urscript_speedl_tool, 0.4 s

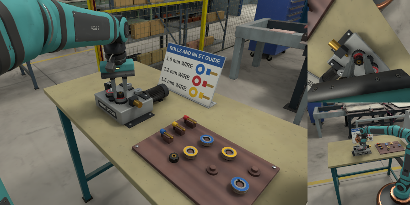R -129 362 680, 0 100 -1, -98 0 -18, 25. Camera 443, -1 51 86, 100 2 0

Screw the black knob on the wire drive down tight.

speedl(in_tool([0.000, 0.000, 0.001, 0.00, 0.00, 2.03]), a=5)
rq_move(255)
